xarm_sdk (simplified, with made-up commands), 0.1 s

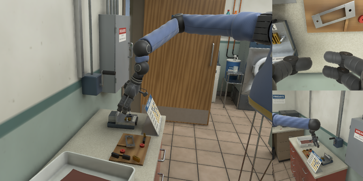R 715 -390 171, 33 -8 -94, 30 95 2, 19, tips 0 -21 159, 15 20 160, -15 20 160. Camera 676 745 650, -2 -95 -30, -100 1 3
arm.set_servo_cartesian([715.2, -389.7, 171.1, 178.7, 20.0, 162.0])
arm.set_gripper_position(107)
arm.move_thumb(0.0, -21.5, 158.6)
arm.move_index(15.2, 20.3, 160.4)
arm.move_middle(-15.2, 20.2, 160.5)

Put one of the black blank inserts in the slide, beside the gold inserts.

arm.set_servo_cartesian([725.2, -328.5, 169.6, 175.2, 19.2, 157.5])
arm.set_gripper_position(105)
arm.move_thumb(0.0, -21.3, 159.1)
arm.move_index(15.2, 20.5, 160.3)
arm.move_middle(-15.2, 19.9, 160.6)
